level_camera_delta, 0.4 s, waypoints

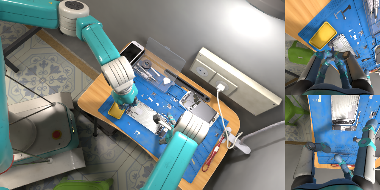R 142 704 105, 0 100 0, 99 0 16, 16, tips 0 -15 111, 93 0 111, 0 14 111, -95 0 110. L -20 691 239, 10 99 -5, 46 -1 89, 3, tips 0 8 123, 8 0 123, 0 -8 123, -9 0 124. Base. Camera 785, 4 93 36, 100 -5 0

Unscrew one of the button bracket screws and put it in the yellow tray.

R500500500500500500501i503500496m500500500r499500499 L500494500502510500497t500492495i487503493m500512494r514503492 B500500500
